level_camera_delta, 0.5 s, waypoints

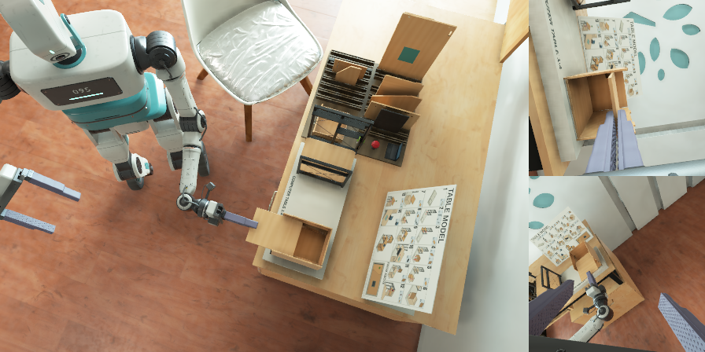R -533 981 224, 71 66 -24, -67 55 -50, 128. L -48 1356 264, 95 -1 -32, -1 -100 0, 4. Base. Camera 1482, -1 95 31, 100 1 0

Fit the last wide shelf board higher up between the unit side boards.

R500500500 L572504476500500500496 B500500500
